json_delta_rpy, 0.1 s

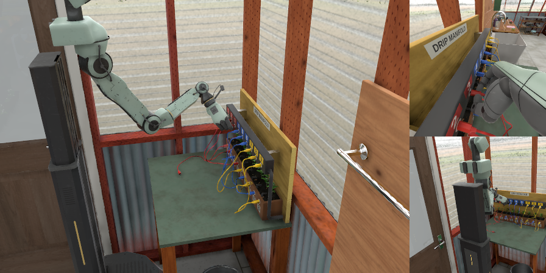R 712 120 259, 55 5 -83, -5 -99 -10, 0, tips 21 41 128, 25 66 131, 8 54 76, -14 52 67. Base. Camera 229 -1622 1121, 17 88 -45, 98 -20 -2

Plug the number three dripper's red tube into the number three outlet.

{"arm": {"position": {"x": 3.2, "y": 0.6, "z": 0.2}}}
